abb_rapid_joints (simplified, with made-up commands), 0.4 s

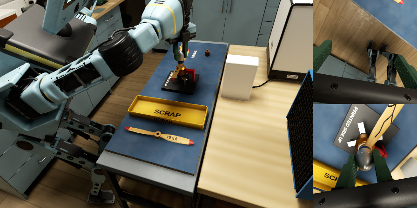R joints 144 2 -94 59 -71 98 -56, 579 3 153, 1 0 -100, 92 40 0, 28. L joints 4 139 51 89 132 -99 35, 482 299 273, 0 0 -100, 0 -100 0, 110. Torso joints 315. Base. Camera 502 -754 577, -4 74 -67, 100 -2 -9
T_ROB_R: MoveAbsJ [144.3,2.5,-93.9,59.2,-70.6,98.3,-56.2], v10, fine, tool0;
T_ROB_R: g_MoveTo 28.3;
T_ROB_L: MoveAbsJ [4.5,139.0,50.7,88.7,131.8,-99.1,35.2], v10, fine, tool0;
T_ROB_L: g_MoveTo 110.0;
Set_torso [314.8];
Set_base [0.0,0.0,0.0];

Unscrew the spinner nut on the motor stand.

T_ROB_R: MoveAbsJ [142.4,2.8,-90.2,59.5,-73.9,100.3,-111.1], v40, fine, tool0;
T_ROB_R: g_MoveTo 0.0;
T_ROB_L: MoveAbsJ [4.5,139.0,50.7,88.8,131.8,-99.0,35.3], v10, fine, tool0;
